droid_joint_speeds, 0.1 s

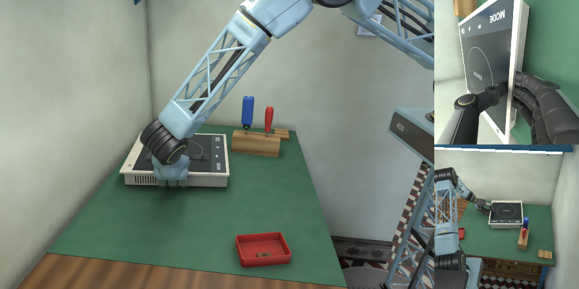R joints -14 60 -7 85 -50 56 -45, 814 -70 75, 3 -72 -69, -3 69 -72, 4, tips 0 -12 174, 30 15 179, 0 15 178, -30 16 178. Torso joints 563. Base. Camera 685 741 557, 0 -90 -43, -100 -2 4

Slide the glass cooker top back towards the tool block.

[0.10, 0.05, 0.02, -0.10, 0.03, 0.05, -0.04, 1.00, 0.000, 0.000, 0.000, 0.000, 0.000, 0.000, 0.000, 0.000, 0.000, 0.000, 0.000, 0.000, 0.000, 0.000, 0.000, 0.00]
